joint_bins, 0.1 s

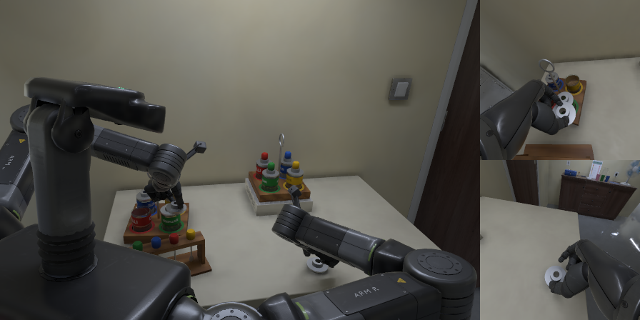R joints 103 55 -103 116 -136 90 -35, 551 -299 52, 45 15 -88, 32 -95 0, 29, tips 15 16 124, 15 77 126, 7 43 74, -10 40 66, -22 39 59. L joints 123 25 -105 113 74 -100 151, 506 105 145, 29 -16 -94, -47 -88 0, 13, tips 15 -26 124, 15 -64 125, 7 -44 63, -10 -42 57, -22 -41 51. Torso joints 202. Base. Camera -221 -315 649, 87 28 -41, 32 -95 3

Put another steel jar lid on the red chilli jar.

128 128 128 128 128 128 128 77 128 128 128 128 128 128 128 128 128 128 128 128 128 128 128 129 140 127 130 128 126 122 0 128 128 128 128 128 128 128 128 128 127 127 127 128 128 128 128 128 128 128
